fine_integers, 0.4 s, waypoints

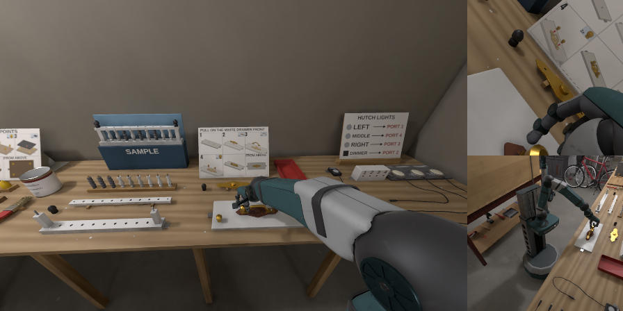R 496 244 905, 0 0 -100, 89 46 0, 8, tips 0 30 124, 30 63 125, 7 43 71. Base. Head 12 31. Camera 28 191 1451, 84 17 -52, 20 -98 0
49626,24388,90502,-16337,-26812,-9,783,24,3030,12419,2954,6288,12497,680,4339,7106,0,0,0,2014,5434

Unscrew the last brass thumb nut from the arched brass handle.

49619,24398,90504,-16331,-26815,-12,797,1551,3338,12231,1620,5977,12305,677,4339,7118,5,0,0,2008,5453
